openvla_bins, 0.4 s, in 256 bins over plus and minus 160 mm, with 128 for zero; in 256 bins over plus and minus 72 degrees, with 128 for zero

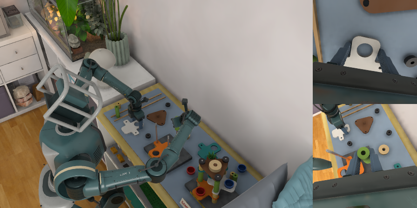R 107 83 1734, -26 9 96, 92 -29 27, 23. L -113 115 2031, 3 73 68, 56 55 -62, 68. Base. Camera 1480, -3 -73 -68

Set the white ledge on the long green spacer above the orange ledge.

130 170 167 128 128 128 42 128 128 128 128 128 128 133 128 128 128
